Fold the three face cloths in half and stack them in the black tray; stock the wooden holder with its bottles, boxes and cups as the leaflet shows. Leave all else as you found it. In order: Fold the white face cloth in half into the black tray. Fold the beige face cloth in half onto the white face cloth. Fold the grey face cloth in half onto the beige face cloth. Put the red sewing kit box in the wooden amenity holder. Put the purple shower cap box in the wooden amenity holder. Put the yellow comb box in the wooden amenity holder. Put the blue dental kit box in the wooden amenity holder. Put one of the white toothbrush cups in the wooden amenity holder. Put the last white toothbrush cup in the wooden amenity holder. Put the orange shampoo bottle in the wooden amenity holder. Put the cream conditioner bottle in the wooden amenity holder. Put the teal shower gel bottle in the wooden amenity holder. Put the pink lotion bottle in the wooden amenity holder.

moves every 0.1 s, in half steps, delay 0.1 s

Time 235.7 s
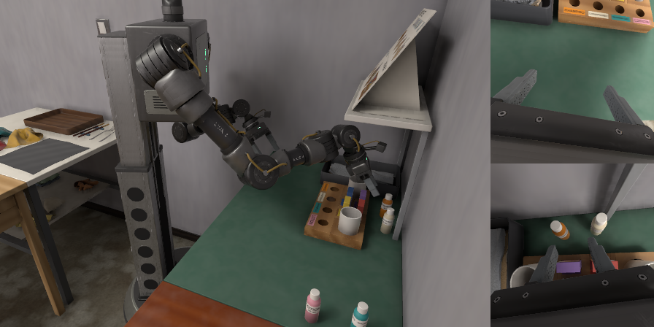C528 R615642475553584487477500403050e514608455 L528641539555575464445500416110e436633585

R536510518502494504500
R513502506
R500500500
hold
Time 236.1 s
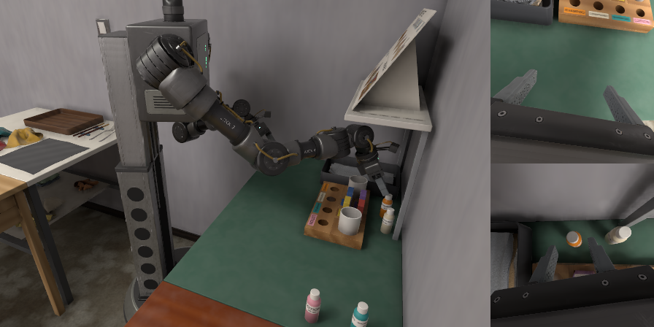C528 R620644478552585489480500402050e518604459 L528641539555575464445500416110e436633585

hold
R504512498500500503500
R510524497499500504497
R511530498501500506500
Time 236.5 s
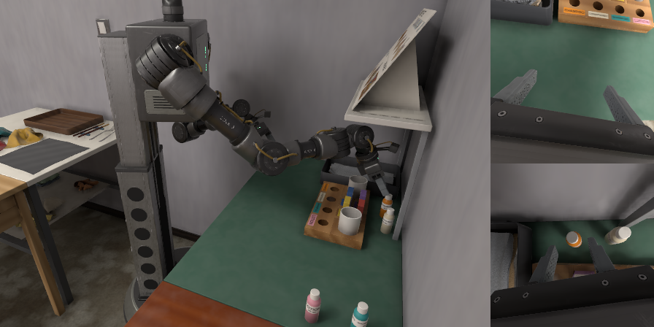C528 R620645477551585489479500402050e519603459 L528641539555575464445500416110e436633584

R511530498
R508530499502500504500
R510530497501500506500
R511528498
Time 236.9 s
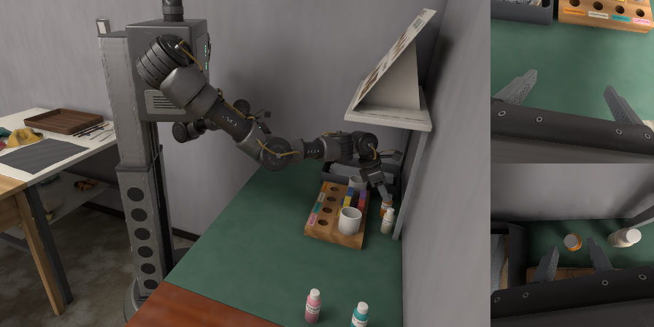C528 R623652477548587490479500402047e522600462 L528641539555575464445500416110e436633584

R511530498501500506497
R511530498
R511528498502500504500
R507518497500500503500
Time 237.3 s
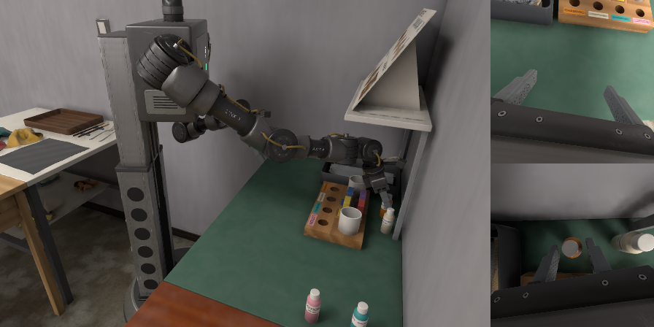C528 R625659476545589491479500402044e526593465 L528641539555575464445500416110e436633584

hold
hold
R499498502500500500495
R500500500
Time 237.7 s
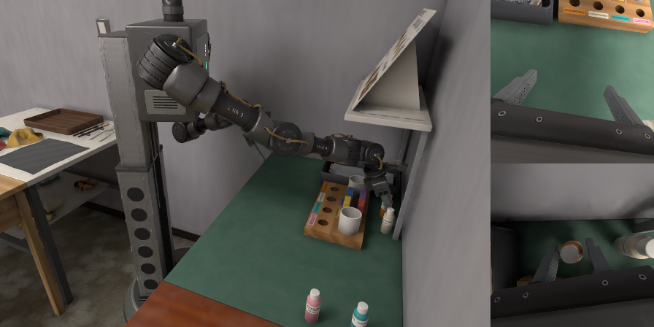C528 R625659476544589491479500402044e527591465 L528641539555575464445500416110e436633584

R500500500
hold
R498500499500500500495
hold
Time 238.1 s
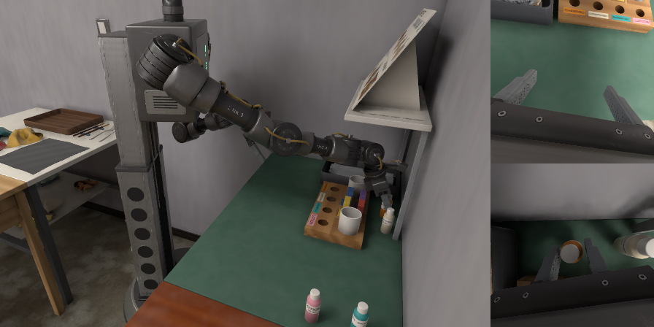C528 R625660476544589491479500402034e527592465 L528641539555575464445500416110e436633584

R500500500500500500495
hold
R500500500500500500495
hold
R500500500
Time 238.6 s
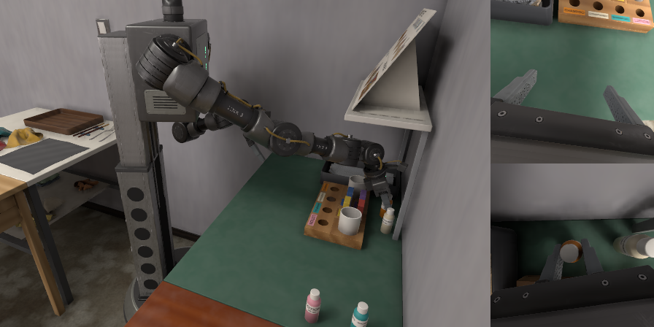C528 R625660476544589491479500402030e527592465 L528641539555575464445500416110e436633584

hold
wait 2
R496480499500500497500
R490462498500502497500
R485454494500502497500
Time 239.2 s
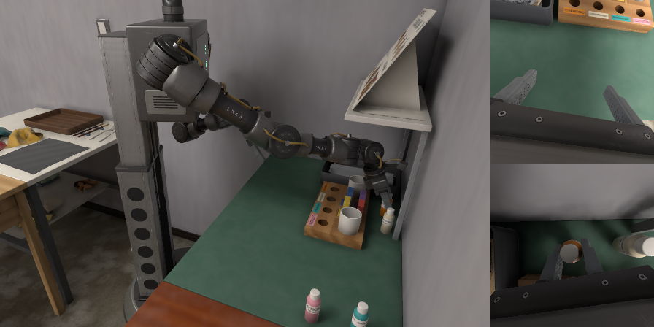C528 R624656476545589490479500402030e525596463 L528641539555575464445500416110e436633584

R486454495499504494500
R486458500
R488460504499504494500
R492460501496502488500
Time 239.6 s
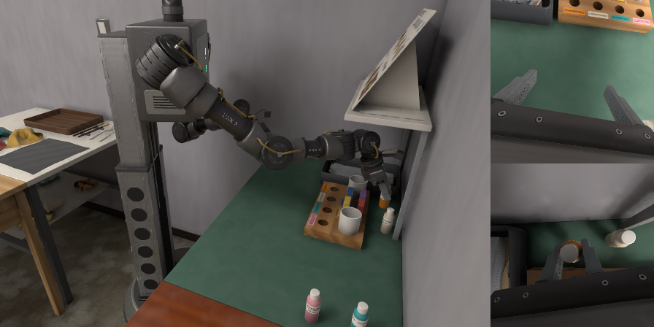C528 R621646476549586489477500403030e521601460 L528641539555575464445500416110e436633584

R492460504494502481500
R493458507494500477500
R493458507494500477500
R494462508493500475500
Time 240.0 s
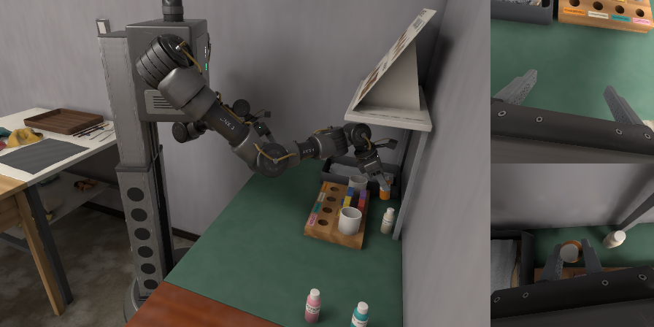C528 R620637477562577485476500403030e516606455 L528641539555575464445500416110e436633584

R493466510494500474500
R490472510494500474500
R485476511496500478500
R475486514499500492500
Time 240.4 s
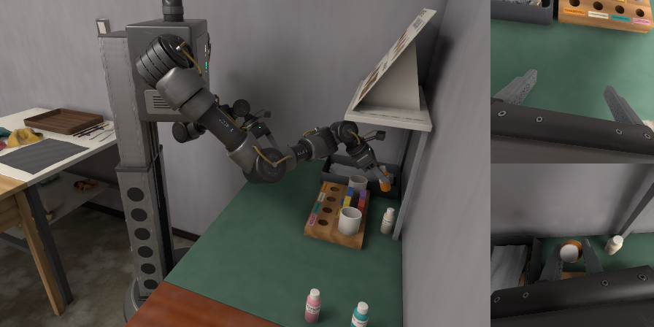C528 R618632479573566482476500403030e514607447 L528641539555575464445500416110e436633584

R465494519500500503500
R451498524502500511500
R442498527502502514500
R435498530502502514500
